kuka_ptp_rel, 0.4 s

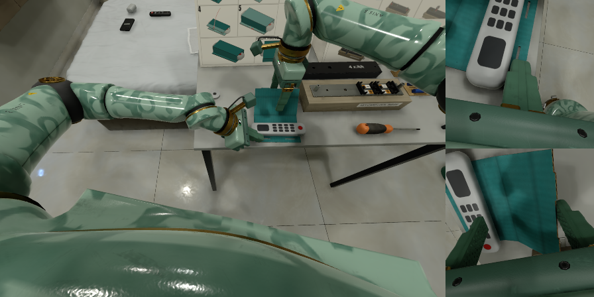R joints 97 17 -90 76 -126 112 -80, 548 -78 68, -12 -3 -99, 97 22 -12, 80. L joints 72 34 -90 117 -142 44 1, 424 -47 17, 19 -74 -64, -97 -23 -2, 0. Torso joints 243. Base. Camera 166 12 455, 42 8 -90, 20 -98 0

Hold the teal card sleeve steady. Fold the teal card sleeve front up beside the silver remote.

R: PTP_REL {A1 -2.93, A2 7.24, A3 5.67, A4 12.23, A5 -1.41, A6 -1.90, A7 5.56}
R: GRIP(79.8)
L: PTP_REL {A1 0.12, A2 0.03, A3 0.06, A4 0.17, A5 -0.05, A6 0.16, A7 0.07}
SET_torso({t1 -0.9})
